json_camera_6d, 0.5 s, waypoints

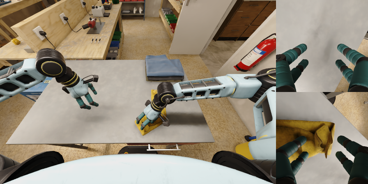R 40 161 497, -31 71 63, -75 22 -62, 59, tips 19 -38 131, 19 38 131, -19 38 131, -19 -37 131. L -229 37 457, 14 57 81, 34 74 -58, 58, tips 19 37 131, 19 -37 131, -19 -37 131, -19 38 131. Base. Head 0 55. Camera 662, 0 -57 -82
{"right": {"position": [0.040, 0.161, 0.497], "rotation": [0.582, 0.668, -0.465, -0.750, 0.220, -0.623], "gripper": 0.059, "thumb": [0.019, -0.038, 0.131], "index": [0.019, 0.038, 0.131], "middle": [-0.019, 0.038, 0.131], "ring": [-0.019, -0.037, 0.131]}, "left": {"position": [-0.229, 0.037, 0.457], "rotation": [0.929, -0.359, 0.090, 0.342, 0.742, -0.576], "gripper": 0.058, "thumb": [0.019, 0.037, 0.131], "index": [0.019, -0.037, 0.131], "middle": [-0.019, -0.037, 0.131], "ring": [-0.019, 0.038, 0.131]}, "base": [0.000, 0.000, 0.000], "head": [-0.001, 0.959]}

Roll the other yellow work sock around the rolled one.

{"right": {"position": [0.052, 0.133, 0.471], "rotation": [0.582, 0.666, -0.467, -0.755, 0.229, -0.615], "gripper": 0.059, "thumb": [0.019, -0.038, 0.132], "index": [0.019, 0.038, 0.132], "middle": [-0.019, 0.038, 0.131], "ring": [-0.019, -0.038, 0.131]}, "left": {"position": [-0.229, 0.037, 0.457], "rotation": [0.929, -0.359, 0.090, 0.342, 0.742, -0.577], "gripper": 0.058, "thumb": [0.019, 0.038, 0.131], "index": [0.019, -0.038, 0.131], "middle": [-0.019, -0.038, 0.131], "ring": [-0.019, 0.038, 0.131]}, "base": [0.000, 0.000, 0.000], "head": [-0.001, 0.958]}
